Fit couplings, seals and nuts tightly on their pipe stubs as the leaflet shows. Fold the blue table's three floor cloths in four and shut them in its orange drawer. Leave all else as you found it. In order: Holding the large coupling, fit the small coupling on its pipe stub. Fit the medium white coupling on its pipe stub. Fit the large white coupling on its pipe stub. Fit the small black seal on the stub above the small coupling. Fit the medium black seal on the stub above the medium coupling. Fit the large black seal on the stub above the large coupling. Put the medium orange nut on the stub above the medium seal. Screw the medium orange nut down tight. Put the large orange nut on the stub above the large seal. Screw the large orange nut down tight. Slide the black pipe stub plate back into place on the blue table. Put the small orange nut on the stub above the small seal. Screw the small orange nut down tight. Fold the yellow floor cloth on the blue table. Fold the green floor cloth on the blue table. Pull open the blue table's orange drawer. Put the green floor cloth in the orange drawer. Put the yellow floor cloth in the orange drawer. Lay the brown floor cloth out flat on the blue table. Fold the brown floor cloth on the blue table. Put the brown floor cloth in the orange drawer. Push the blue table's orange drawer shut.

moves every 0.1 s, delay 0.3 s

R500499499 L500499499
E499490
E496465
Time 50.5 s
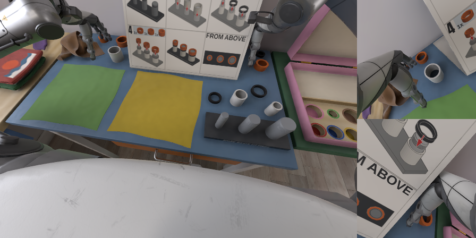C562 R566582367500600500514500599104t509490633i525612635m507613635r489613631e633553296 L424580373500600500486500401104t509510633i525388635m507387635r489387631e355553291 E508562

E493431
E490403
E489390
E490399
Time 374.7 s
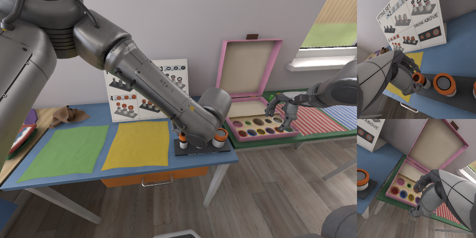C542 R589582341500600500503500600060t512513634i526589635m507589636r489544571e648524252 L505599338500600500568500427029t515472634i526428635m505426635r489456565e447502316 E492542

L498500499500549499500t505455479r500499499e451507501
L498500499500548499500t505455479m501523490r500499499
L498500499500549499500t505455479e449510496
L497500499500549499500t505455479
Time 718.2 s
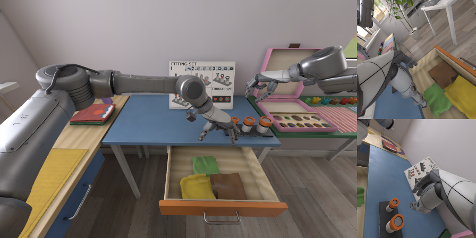C538 R583570381481597516426475563026t515530634i525572635m507572635r490544571e632504278 L534592338503600500401503510104t509510633i526389635m507388636r489456571e424536332 E500538

L464488521500498498500
L464488521499498498500
L464489520499499497500
L464489521500499498500
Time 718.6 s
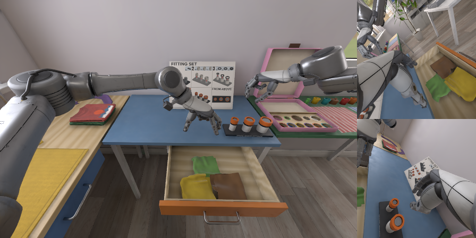C538 R583570381481597516426475563026t515530634i525572635m507572635r490544571e632504278 L520587347507600500401507508104t509510633i526389635m507388636r489456571e410539328 E500538

L464489521500499498500
L464489521500498498500
L466490519500498498500
L478493512
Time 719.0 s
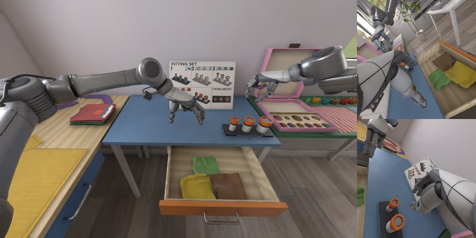C538 R583570381481597516426475563026t515530634i525572635m507572635r490544571e632504278 L505583356511599500401511506104t509510633i526389635m507388636r489456571e399541324 E500538

L491497504500500499500
hold
hold
L512505489500503502500t501496501i500501500m500501500
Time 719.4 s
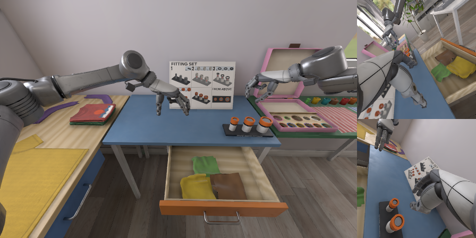C538 R583570381481597516426476563026t515530634i525572635m507572635r490544571e633504278 L493579364514599500401514504104t509510633i526389635m507388636r489456571e392543320 E500538

L524510478500506504500t501493501i500504500m500505500
L530513473501507505500t502490501i500506500m500508500
L530513474501507504500t502490500i500506499m500510500
L529513474501507504500t502491500m500510500
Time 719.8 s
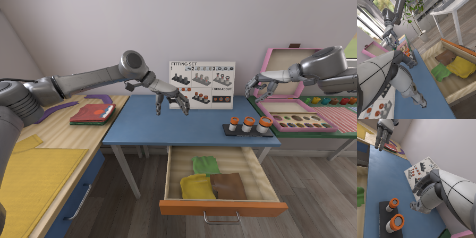C538 R583570381481597516426476563026t515530634i525572635m507572635r490544571e633504278 L494580363513599499401513506104t509509633i526390636m507388636r489456571e393543321 E500538

L528513474501507504500t502491500i500505499m500510500
L528513473501507504500t502490500i500507500m500511500
L529512474501507504500t502490500i500510500m500511500
L528513474501506504500t502490500i500510500m500511500
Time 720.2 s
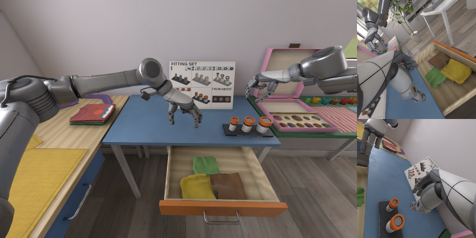C538 R583570381481597516426476563026t515530634i525572635m507572635r490544571e632504278 L506586352506600500401506516080t511496634i525399636m507399636r489456571e401542325 E500538

L527515475501506503500t502491500i500510500m500510500
L525517476500506503500t501491500i500510500m500510500
L522518478500504502500t501491500i500511500m500511500
L520520480500502501500t501491500i500511500m500511500
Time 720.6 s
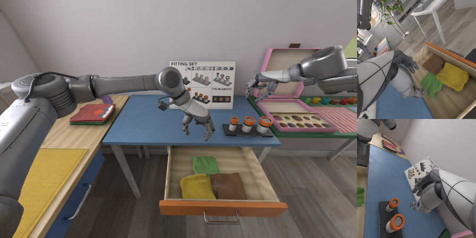C538 R583570381481597516426476563026t515530634i525572635m507572635r490544571e632504278 L518592342500600501403500525056t513484634i525410636m507414636r489456571e413541330 E500538

L518521482t501492500m500506500
L516522483t500497500i500506500m500504500
L515523483t500501500i500502500
L515524483t500497499i500504499m500503499r500500499
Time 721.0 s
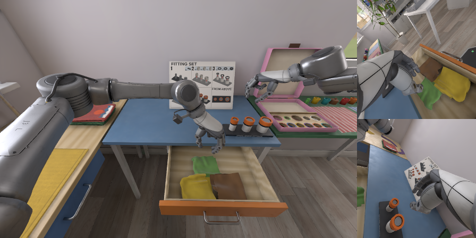C538 R583570381481597516426476563026t515530634i525572635m507572635r490544571e632504278 L528600333496600501405496531030t515472634i525424636m507428636r489456571e423543332 E500538

L514525484t500499500i500502500m500500499r500501500
L515525484t500499500m500500499r500500501
L515525484t500496499i500503499m500502499r500500499
L514525484t500499500i500500499m500499500r500499500
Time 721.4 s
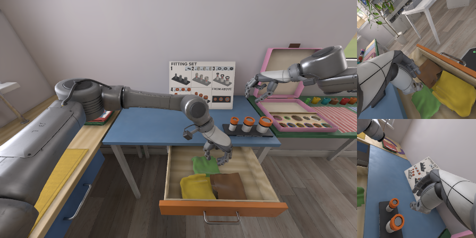C538 R583570381481597516426476563026t515530634i525572635m507572635r490544571e632504278 L535610326496600501405496531022t515469634i525430635m507432636r489456571e430547334 E500538

L512524485m500499501
L509522489i500499501r500500501
L505520494
L502519496
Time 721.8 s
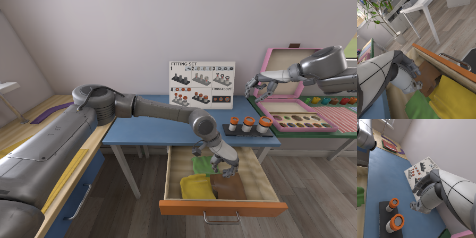C538 R583570381481597516426476563026t515530634i525572635m507572635r490544571e632504278 L542621320496600500405496531017t516466634i525433635m507433634r489457571e437552334 E500538

L501519498e503520498
L500519499e502519498
L500519499
L500516499
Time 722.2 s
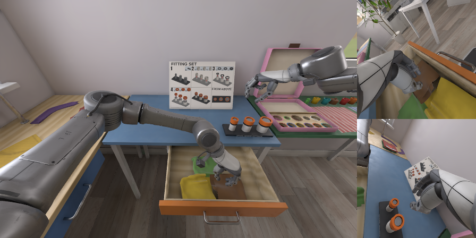C538 R583570381481597516426476563026t515530634i525572635m507572635r490544571e632504278 L545630317496600500405496531020t516467634i525432636m507431635r489456572e441557334 E500538

L499512499
L499509499
L499509499
L499509498
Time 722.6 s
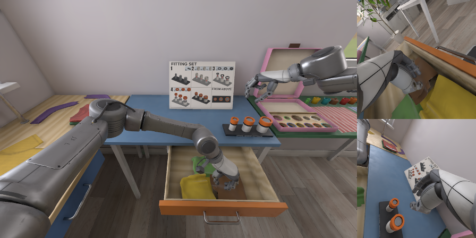C538 R583570381481597516426475563026t515530634i525572635m507572635r490544571e632504278 L545638317496600501405496532020t516467634i525432636m507431635r489456572e442563333 E500538

L499509498
hold
L500501500
hold
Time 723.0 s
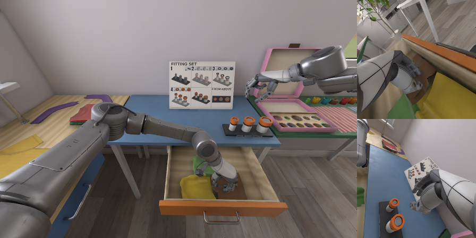C538 R583570381481597516426475563026t515530634i525572635m507572635r490544571e632504278 L545642317496600501405496531020t516467634i525432636m507431635r489456572e443566333 E500538

hold
hold
L498491499i501499500
L498482500
L498478500
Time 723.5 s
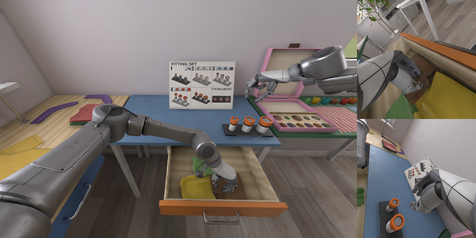C538 R583570381481597516426475563026t515530634i525572635m507572635r490544571e632504278 L545644317497600501405497531019t516467634i525432636m507431635r489456572e443567332 E500538

L499479499
L498478500i499500500
L496477501
L493473504
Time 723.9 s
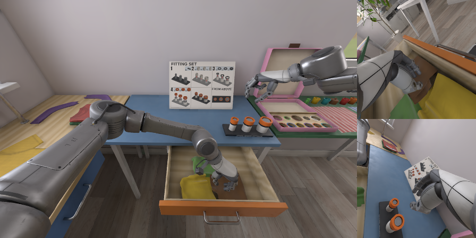C538 R583570381481597516426475563026t515530634i525572635m507572635r490544571e632504278 L545638317497600501405497531020t516467634i526431636m507431635r489456572e442563333 E500538

L490469506
L487466508
L486466508
L487466509
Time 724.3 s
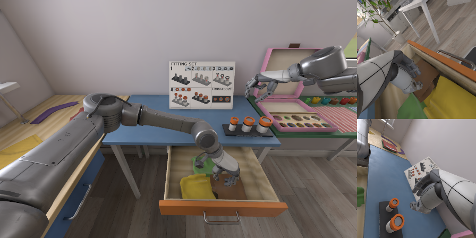C538 R583570381481597516426475563026t515530634i525572635m507572635r490544571e632504278 L543629318497600501405497531020t516467634i525431636m507431635r489456572e440557334 E500538

L487467509
L486468510
L484470510t500502500i500499500m500498500
L482471513500499500500t499505500i500495500m500495500
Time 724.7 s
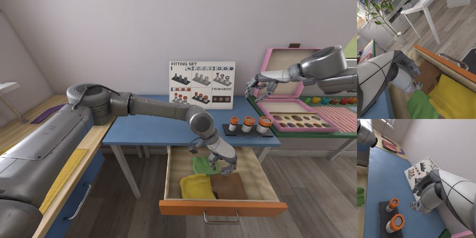C538 R583570381481597516426475563026t515530634i525572635m507572635r490544571e632504278 L538615322497600501405497531020t516467634i525431636m507431635r489456572e433549334 E500538

L480474516500498499500t499508500i500492500m500492500
L476477520500497498500t498510500i500490500m500490500
L473480523499496497500t498511500i500490500m500489500
L471482525499496496500t498511500i500489500m500489500
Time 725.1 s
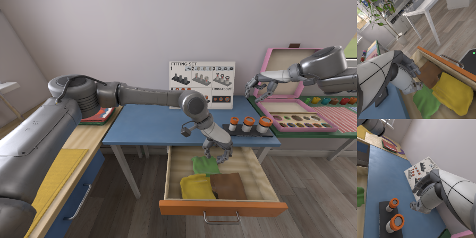C538 R583570381481597516426475563026t515530634i525572635m507572635r490544571e632504278 L532602327497600501405497531024t515469634i525429636m507429635r489456572e426543333 E500538

L470484526499495496500t498511500i500489500m500489500
L469485527499495497500t498511500i500489500m500490500
L469485528499495497500t498511500i500490500m500490500
L469485527499495497500t498510500i500490500m500489500
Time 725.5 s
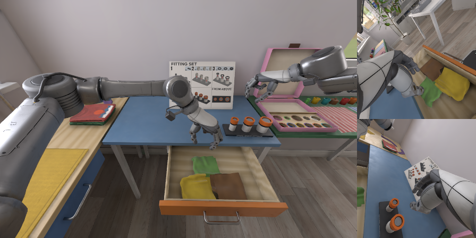C538 R583570381481597516426475563026t515530634i525572635m507572635r490544571e632504278 L522594336501600500403501526051t513482634i525416636m507415636r489456572e414542330 E500538

L469485527500495497500t498510500i500490500m500489500
L469484527500495496500t498510500i500490500m500489500
L469485527499495496500t498510499i500493500m500490500
L469485527499495497500i500493499
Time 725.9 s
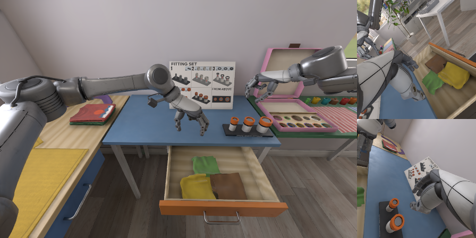C538 R583570381481597516426475563026t515530634i525572635m507572635r490544571e632504278 L509587348507600499402507519079t511496634i525402636m507402636r489456572e403543326 E500538

L471486526499496497500i500496499
L481490516500497498500
Lt500501500
hold
